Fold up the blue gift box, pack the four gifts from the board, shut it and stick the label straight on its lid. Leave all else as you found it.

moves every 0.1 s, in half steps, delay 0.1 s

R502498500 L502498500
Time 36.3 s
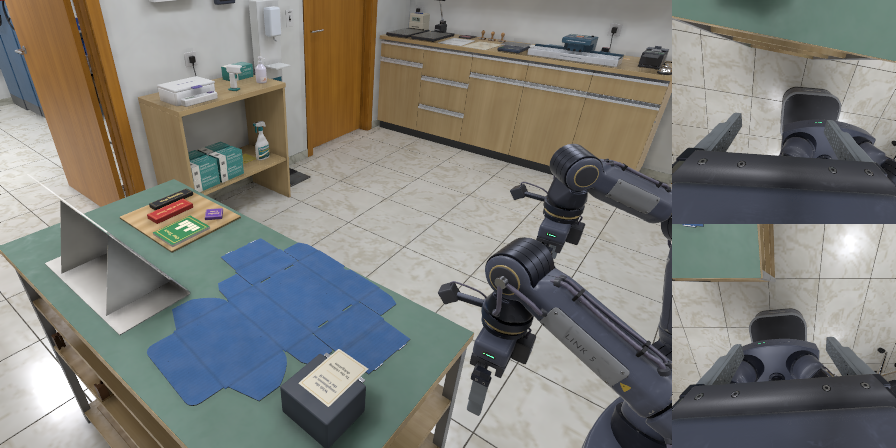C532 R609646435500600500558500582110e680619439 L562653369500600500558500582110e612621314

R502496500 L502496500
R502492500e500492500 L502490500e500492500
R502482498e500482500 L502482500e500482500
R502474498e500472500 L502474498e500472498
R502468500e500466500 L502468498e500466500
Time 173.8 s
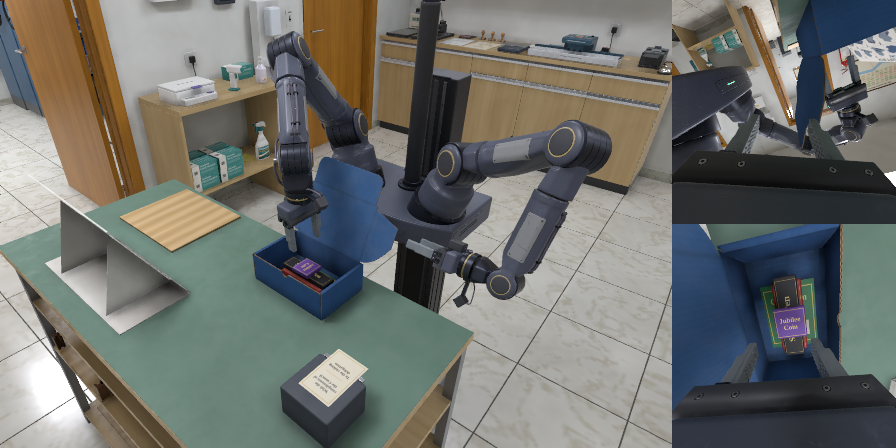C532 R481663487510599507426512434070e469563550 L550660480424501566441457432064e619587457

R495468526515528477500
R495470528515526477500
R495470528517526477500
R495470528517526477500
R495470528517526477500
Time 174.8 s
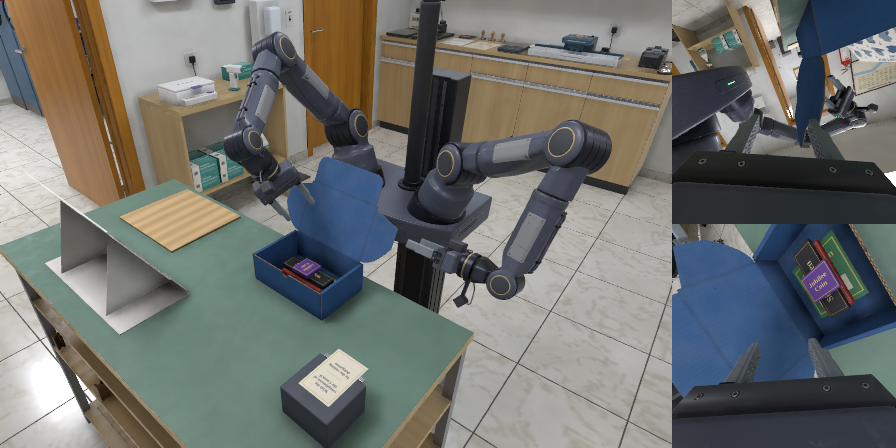C532 R478647501556581518420558485064e459564560 L550660480424501566441457432064e619587457

R495470528515526477500
R495470528515526477500
R495470528515526477500
R495472528515526477500
R495470528517526477500
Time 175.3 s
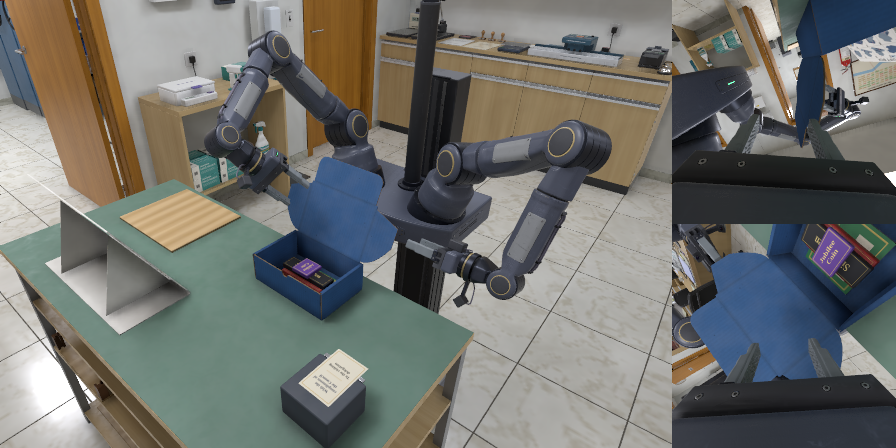C532 R477639507575565512434574514064e456564567 L550660480424501566441457432064e619587457

R495470526517526477500
R495470526515526477500
R495472528515526477500
R495472528515526477500
R495470526515526479500
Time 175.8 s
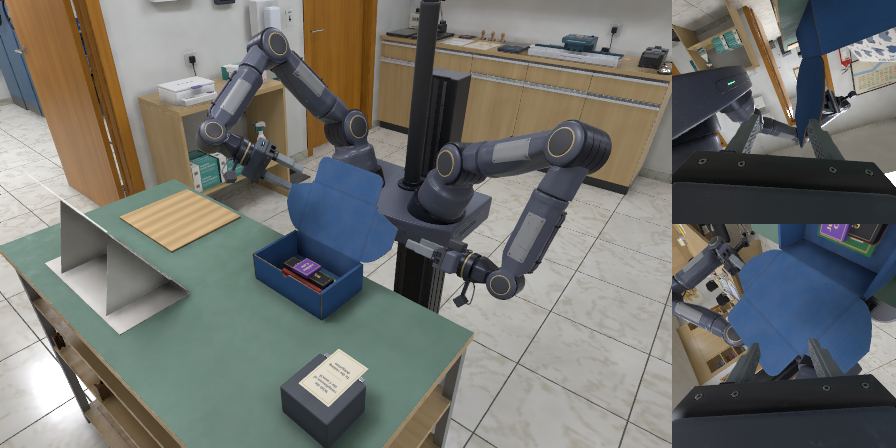C532 R475632514588548502455581538064e455563573 L550660480425501566441457432064e619587457

R495470526515526479500
R495470528515526477500
R495470528515526477500
R495472528515526477500
R497474530515526477500
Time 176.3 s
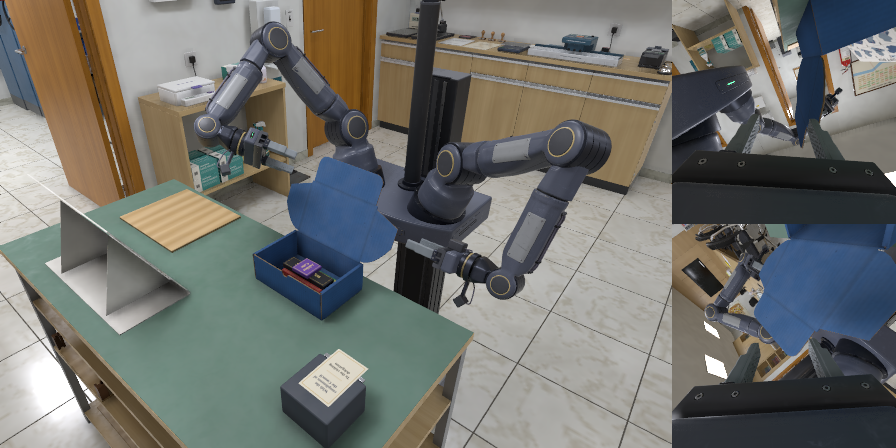C532 R474624520594531484483580558064e456561582 L550660480425501566441457432064e619587457

R501478532515526477500
R507484534515526477500
R513496534517526477500
R517508531517526477500
R521518527515526477500
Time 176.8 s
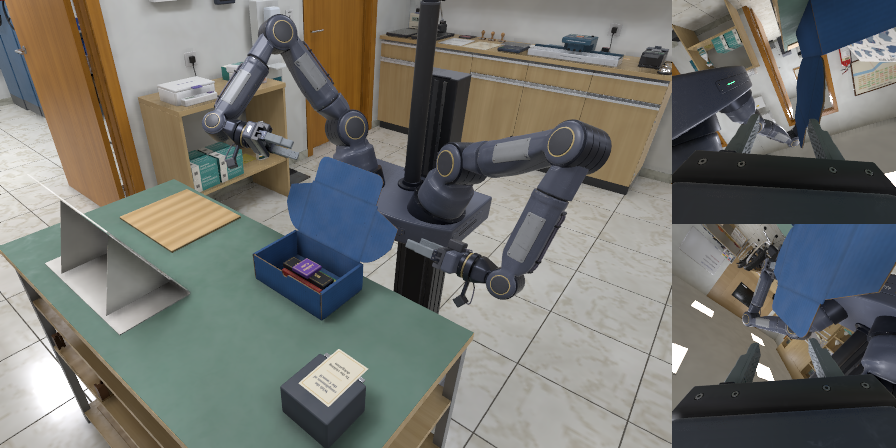C532 R475620529592514462519569570064e461557592 L550660480425501566440457432064e619587457

R523524523515526479500
R523526519515526479500
R523526517515526477500
R523526517515526477500
R521524517515524479500
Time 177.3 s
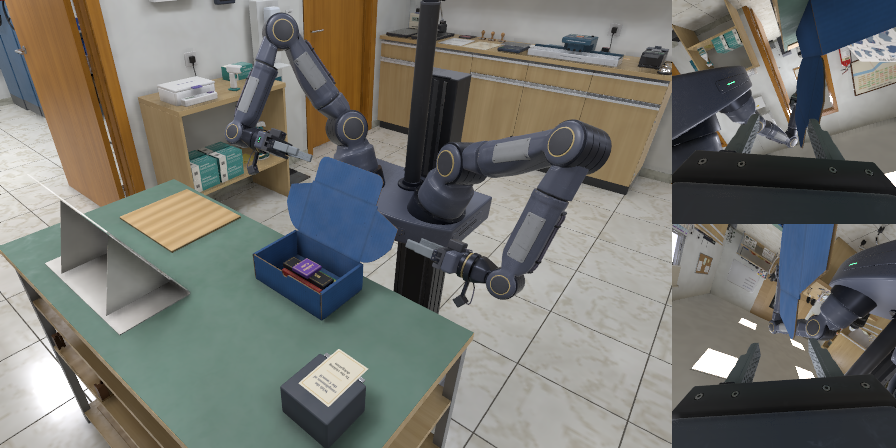C532 R481626534581502441549551570064e461557596 L550660480425501566440457432064e619587457

R512514512510514490500
R504506504504504498500
hold
hold
R525498483 L488498510
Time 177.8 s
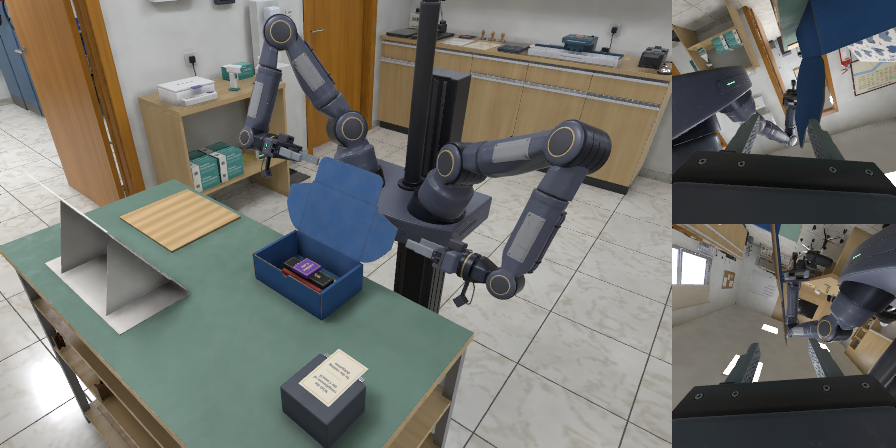C532 R483629536575500434559543568064e460557596 L550660480424501566441457432064e619587457

R551498462 L477496519
R561500454 L471498523
R559500454498500500500 L471498523
R547498464 L471498521
R531498477 L475498519500500502500
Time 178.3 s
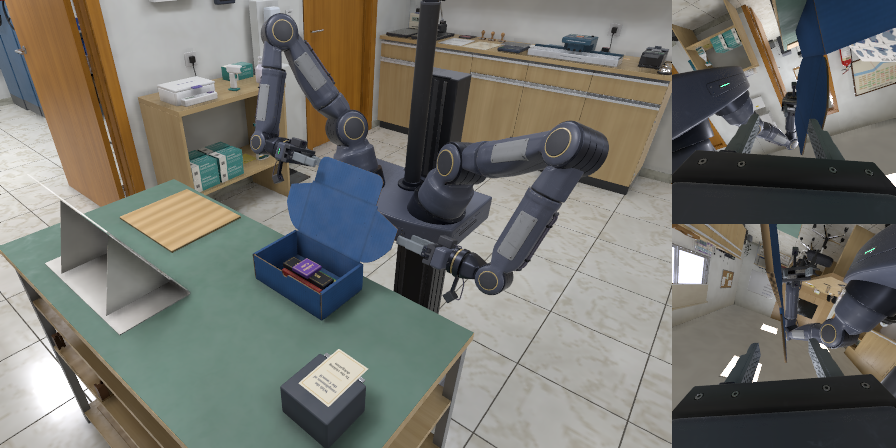C532 R494629526576500435559544568064e460557592 L544659484425500566440457432064e617587455

R516500489 L484498515
L496498506500500500500
hold
R500498502500500500460 L502498502
R500498502500500500460
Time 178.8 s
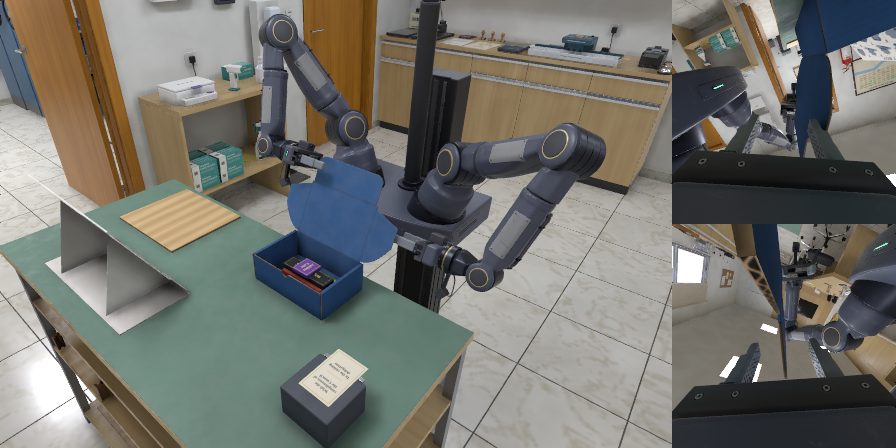C532 R498629523576500435559544568064e460557591 L540659487425500566441457432064e616588454

R502498502500500500460
hold
R500500502500500500460
R500500502500500500463
hold
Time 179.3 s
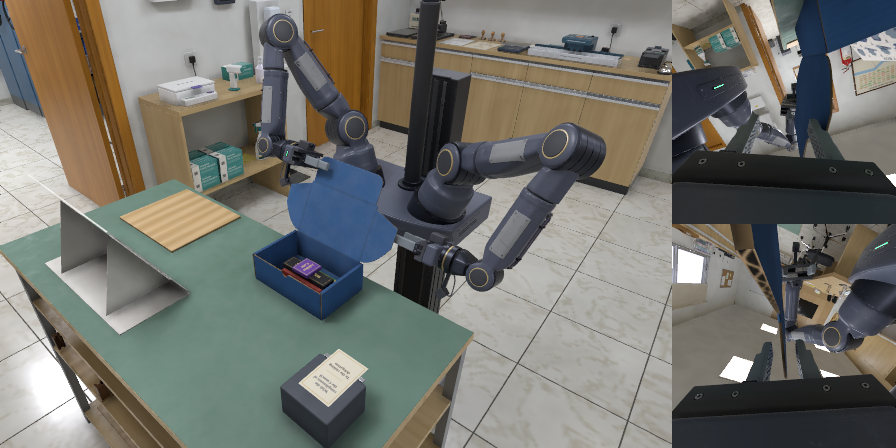C532 R498629523576500435559544568024e460557591 L540659487425500566441457432064e616588455

hold
hold
hold
hold
hold
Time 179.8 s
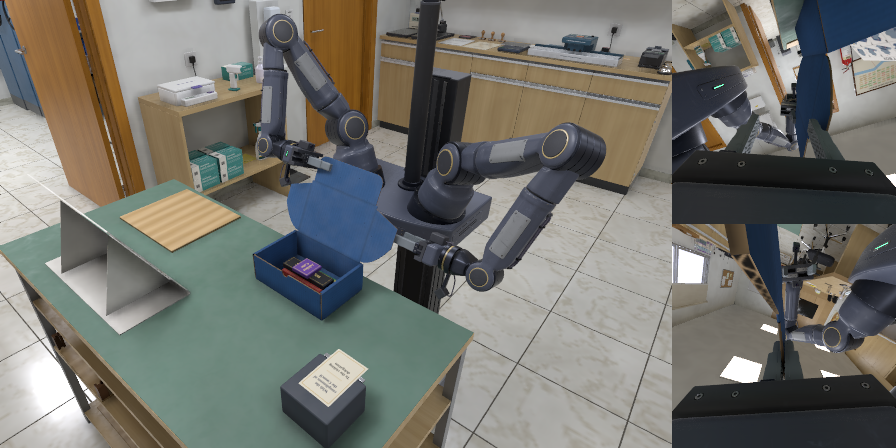C532 R498629523575500434559543568002e460557591 L540659487425500566441457432064e616588455

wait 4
R498496496512498492500 L496496496
R494494492523498481500 L490492490
R494494490527500475500 L481486483
R494496490529500475500 L475482477
R492498490529498475500 L467480477
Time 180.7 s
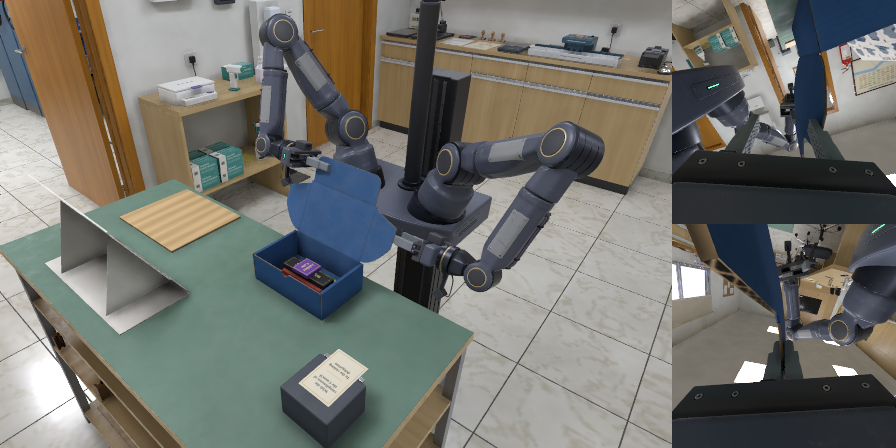C532 R497628521575500434564524573002e461557590 L537657484425500566441457432064e614587454

R492500492529498475500 L461478481
R492502492531498473500 L456480489
R492502492531496473500 L454482499
R492504492531496473500 L452486510
R494504492531496475500 L455490517
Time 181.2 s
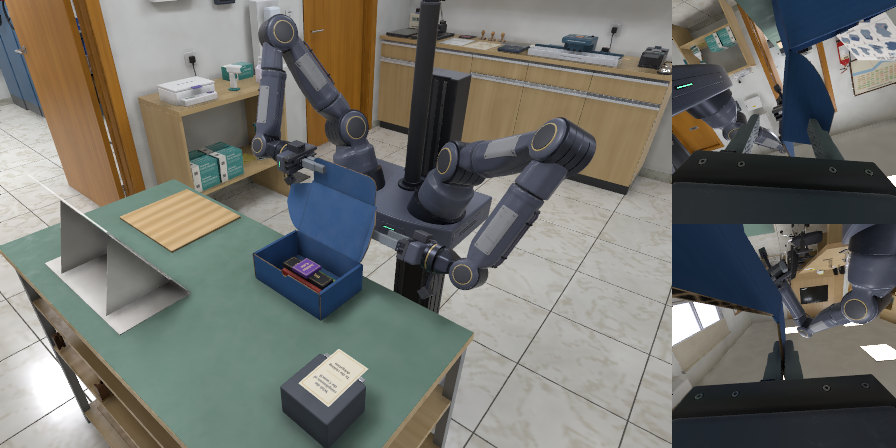C532 R494628517575499434566490574002e460557587 L526653480425500566440457432064e608585453

R494506494531496475500 L459494525
R494506494529496475500 L463496533
R494508492529496475500 L471502537
R494508492531498473500 L477504541
R496510492531498473500 L485508540
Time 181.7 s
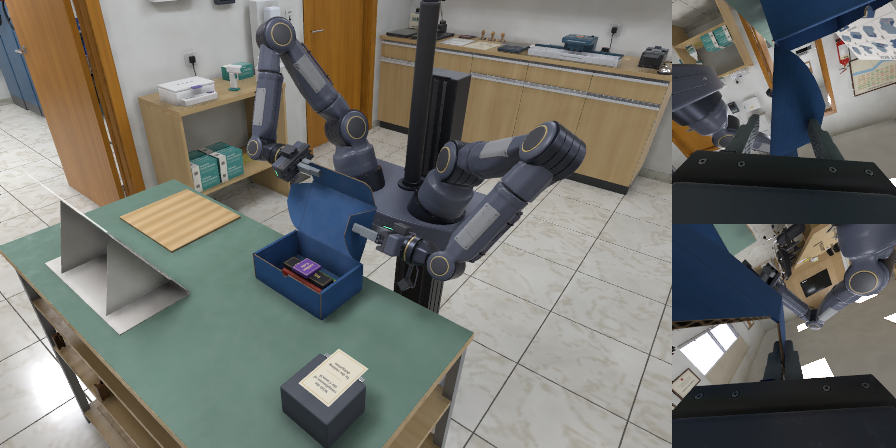C532 R492629515575500434560460569002e459558585 L517652487425500566441457432064e604587451

R496510492529498475500 L491508538500500500460
R496510492529498475500 L495504524500500500460
R496510494529498475500 L494498510500502500460
R496512494529498475500 L492496502
R496512494529498475500 L492496502498500500460
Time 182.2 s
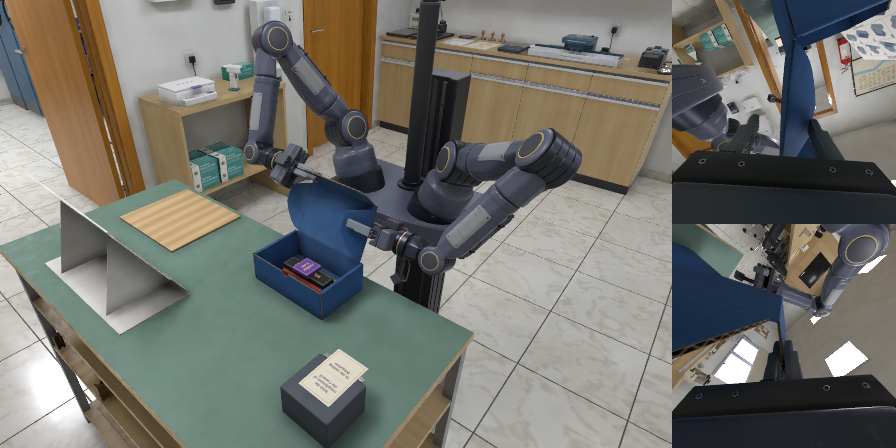C532 R489631512575500434547430554002e457560582 L514653494425500566441457432062e602589449

R496512494529498475500 L496498502498500500460
R498514494529498475500 L500500502500500500467
R498514496529500475500
R498514496527500475500
R502514498529498475500
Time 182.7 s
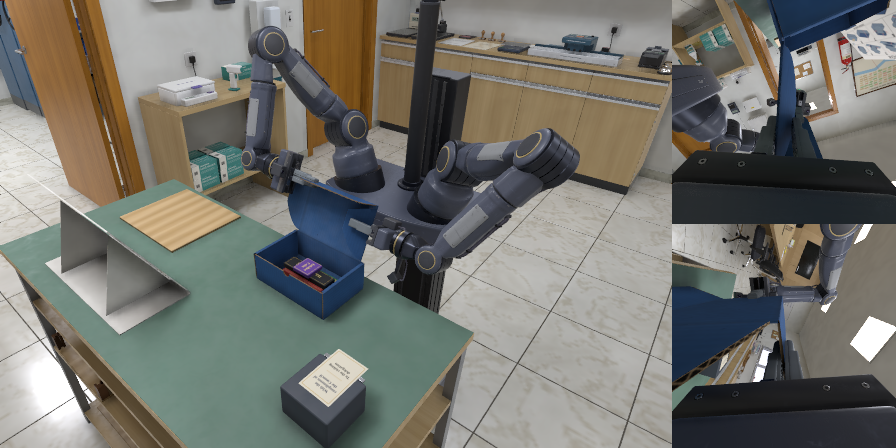C532 R488635510575500434526408530002e454563577 L513653494425500566441457432009e602590449

R502514500527496477500
R504508502518496485500
R504502504 L500496502
hold
hold
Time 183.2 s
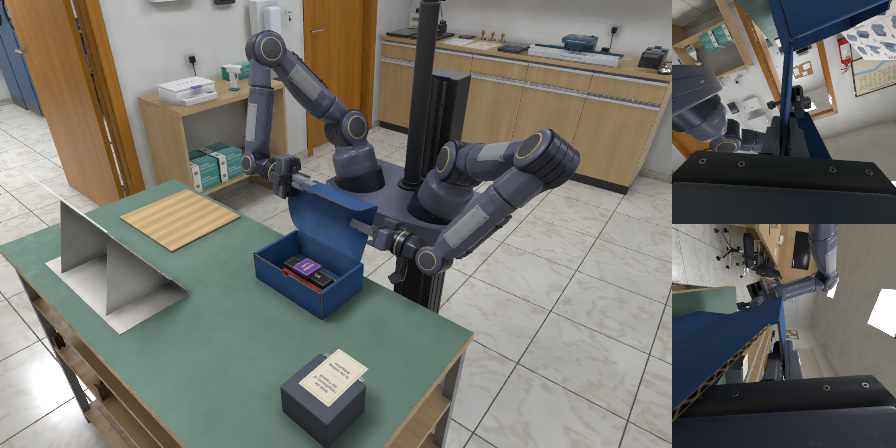C532 R487638509575500433513402515002e453565575 L513653494425500566441457432009e602589449

R504500504500496500540
R504500504500496500540
R504500504500496500540
R504500502500496500533
R502498502
hold
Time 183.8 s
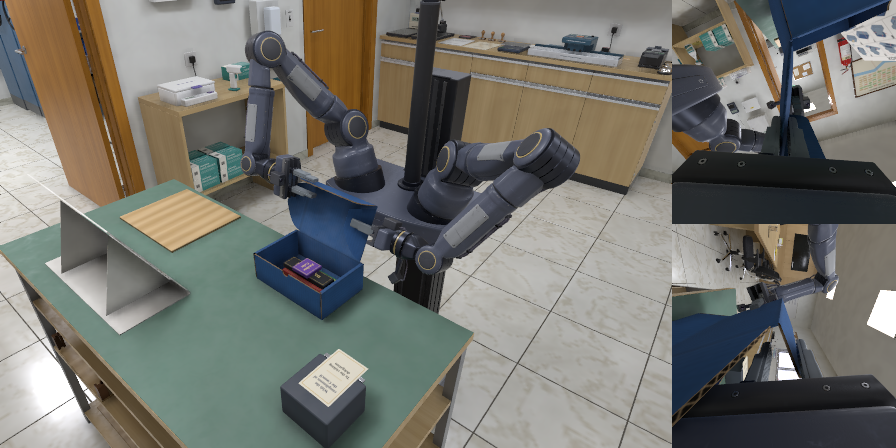C532 R488638510576499435513402515039e452565575 L512653493424500565441458431009e602589449

R500498502498500502500
R502494502488500510500
R500488506479500521500 L502498502
R487484522473500525500
R467484539471500525500
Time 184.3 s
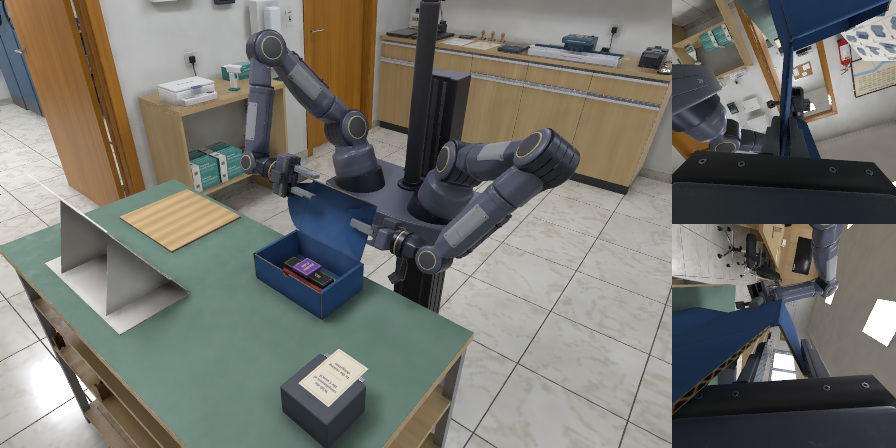C532 R487636511576500435522406526044e454563578 L512653494424500565441458432009e602589449

R452486554471500523500
R448488558473500523520
R458498547473500523500
R469508535471500525500
R475514529473500523500
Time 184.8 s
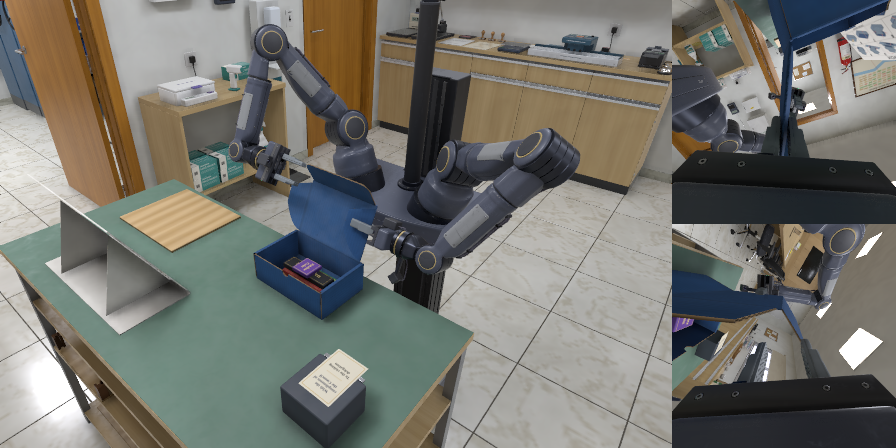C532 R475634523576500434542423548044e453563586 L513653494424500565441457432009e602589449

R475516529473498523500
R477516527471498523500
R477516527471500525500
R477514529473500525500
R475516529473500525500
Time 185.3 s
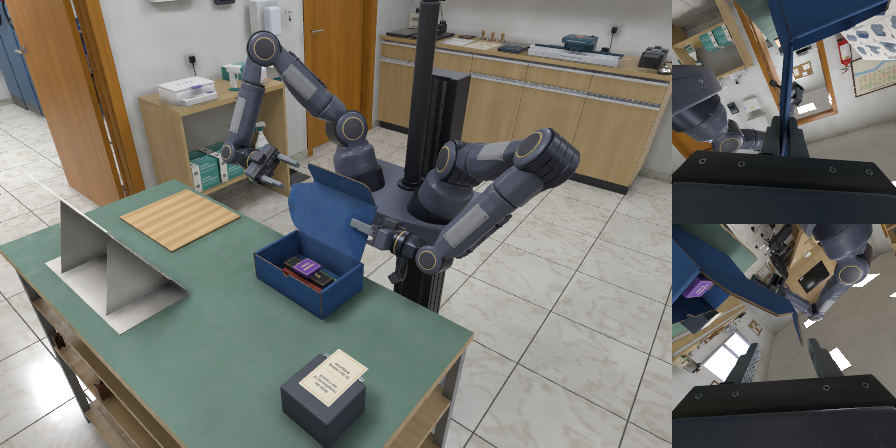C532 R469638530576500435555447564064e449567588 L513653493424500566441457432009e602589449

R479518529473500523500
R483520529473500525500
R493526528473500525500
R501528528471500525500
R509530526471500525500
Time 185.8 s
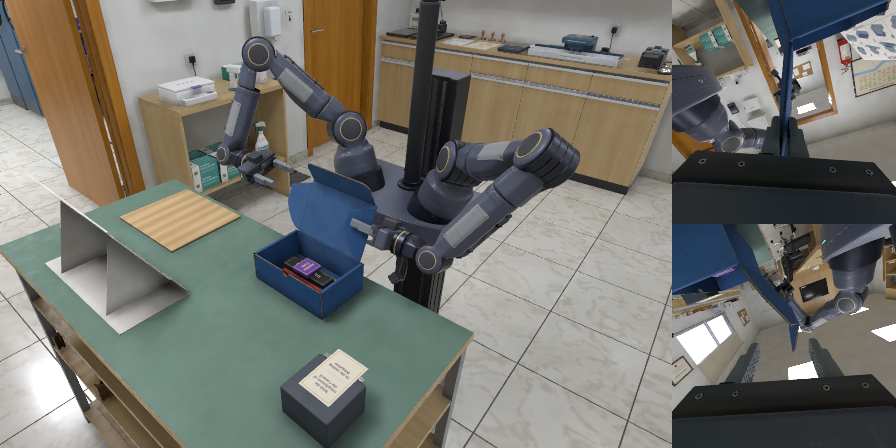C532 R464645538576500435564482574064e444572592 L513653494424500565441457432009e602589449

R515530522473500525500
R517530519473500523500
R519530519473500523500
R521530519473500525500
R521530521473500525500
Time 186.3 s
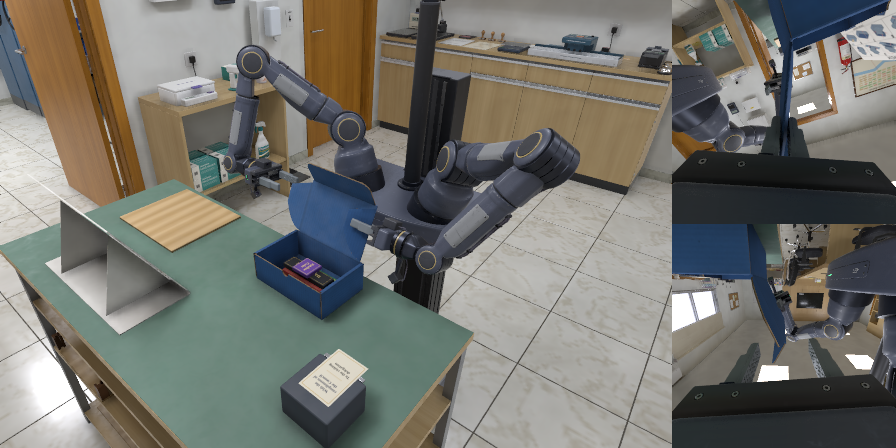C532 R468653543575500434565517574064e440578596 L513653494424500565441457432009e602589449

R519530519473498525500
R522528513475498523500
R541516483484500515500
R555502454
R539498463
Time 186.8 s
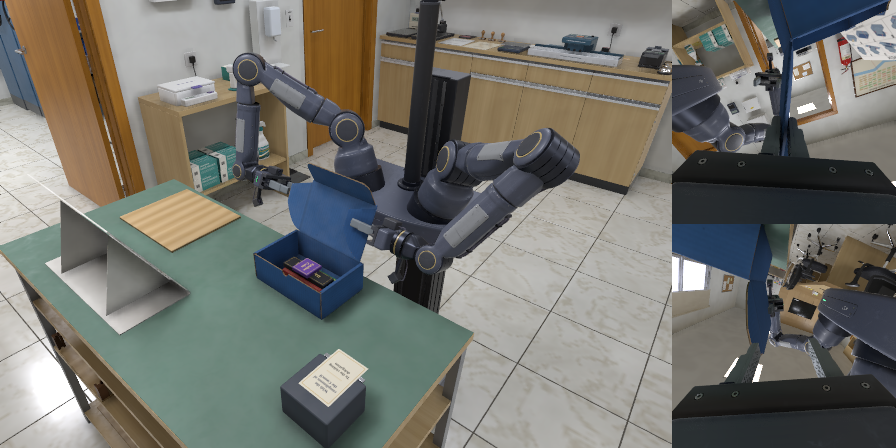C532 R474659544576500435559542568064e437583598 L512653494424500565441457432009e602589449

R516498487500500500500
R502498502
hold
hold
R498496496
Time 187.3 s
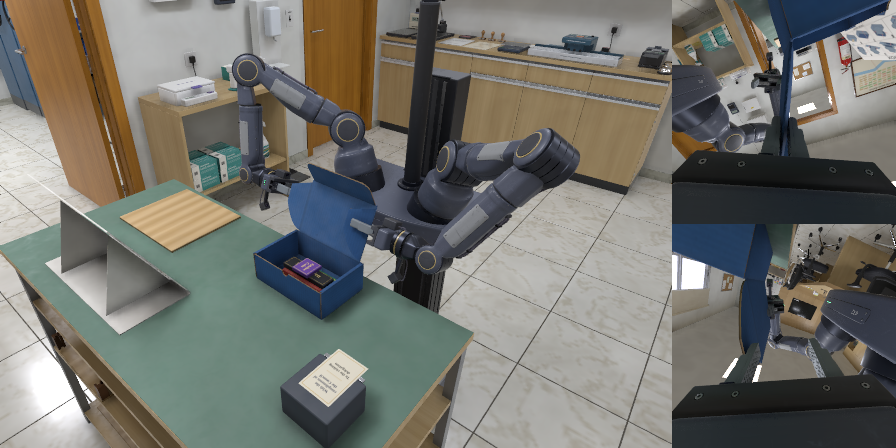C532 R479659540576500435559543568064e437583596 L512653494424500566441457432009e602589449

R494492490
R485488482
R481482475
R481480467
R489480460
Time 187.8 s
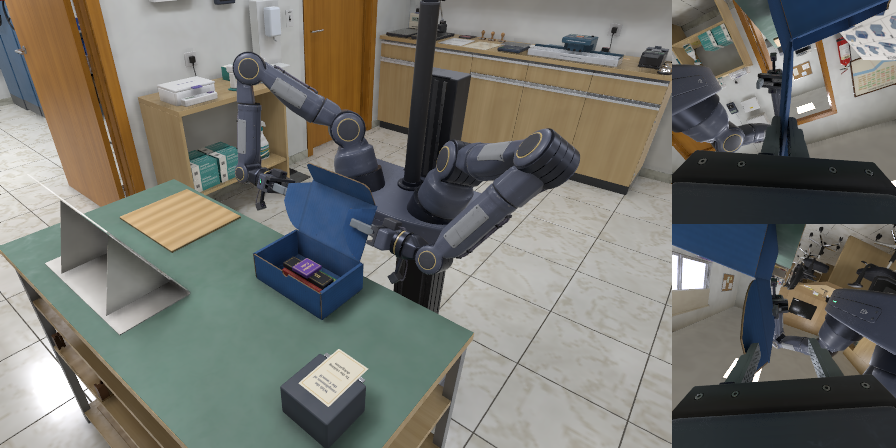C532 R475656535576500435559543569063e438581594 L512653493424499565442458431009e602590449

R497482456
R505482454
R515486456
R523488457
R531494463
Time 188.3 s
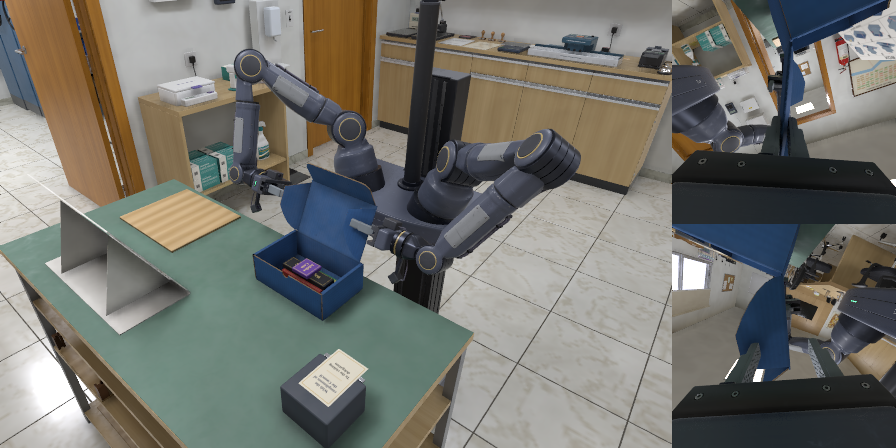C532 R476652523576500435559543569063e439579588 L512653493424499565442457431009e602590449

R537498471
R541502477
R542504485
R542508493e497506480
R538508497500500502460
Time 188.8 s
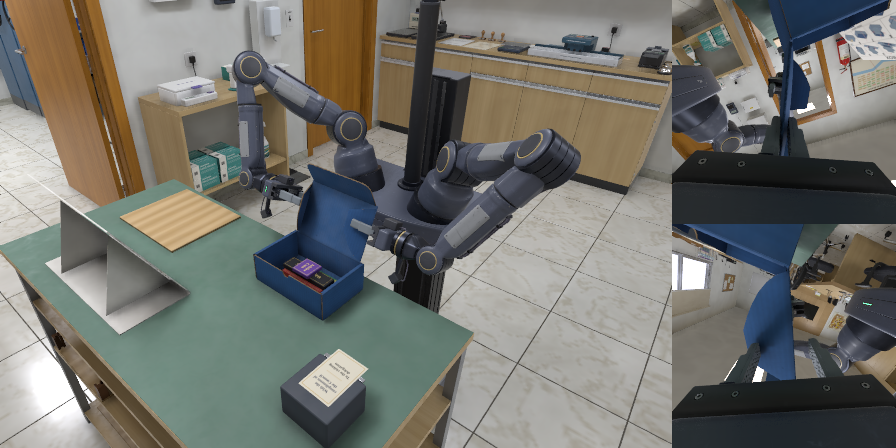C532 R486653516575500434559543568064e438581584 L513653493424500565441457431009e602589449

R524504497500500502460
R510498496500498500460
R504496494
R502498494500500500460
R502498498500500500463
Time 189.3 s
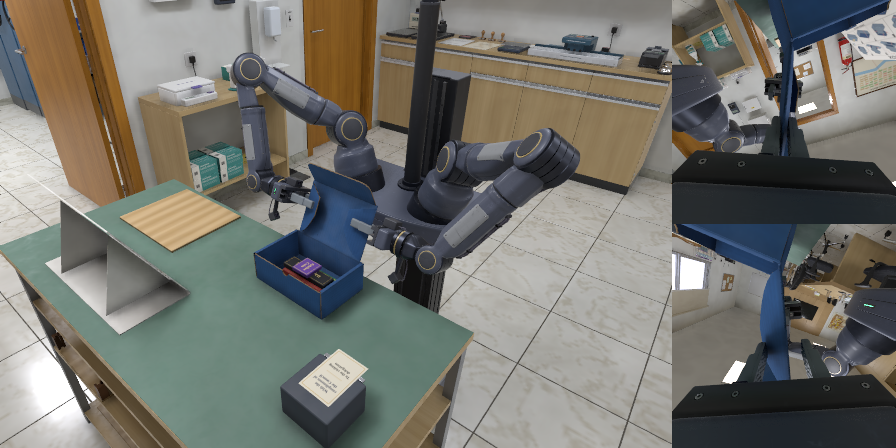C532 R490653514576500435559543569030e438581582 L513653494425500566440457432009e602589449

hold
hold
hold
hold
R502500502
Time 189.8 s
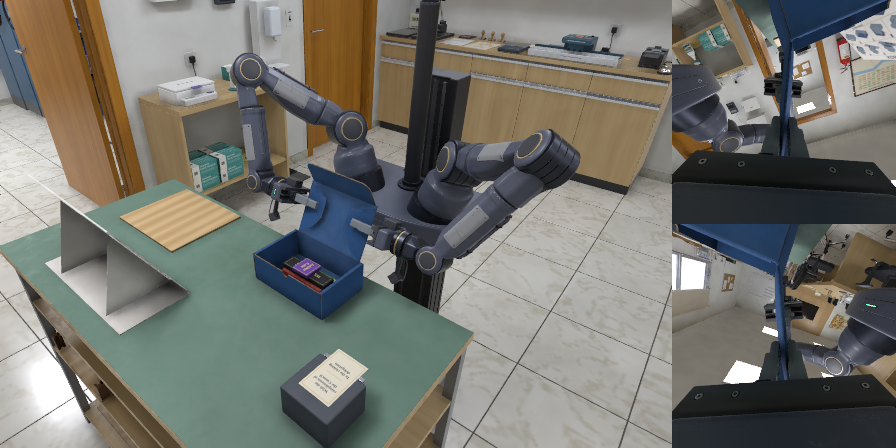C532 R490653514575499434560543568009e438581582 L512653494424499565441457431009e602590449

R502500502500498502500
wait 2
R502500502500498502540 L502498502498502500540
R502500502500496502540 L502498502498502500540
R502500502500496502540 L502498502498502498540
R502500502500498502540 L502498502500502498540
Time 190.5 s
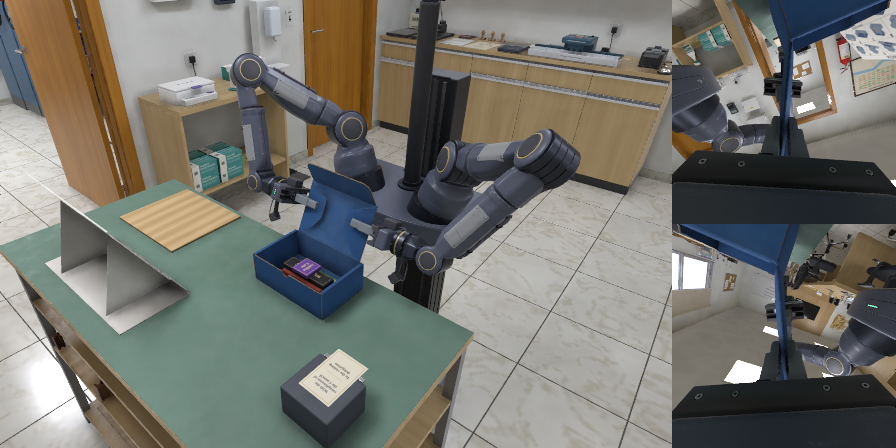C532 R490653514575499434560543568008e438581582 L513653493424500565441457431009e602590449

R502500502500498502540 L502498502500502500540
R502498502500498502540 L500500502498502500540
R502498502500498500530 L500500502
hold
hold
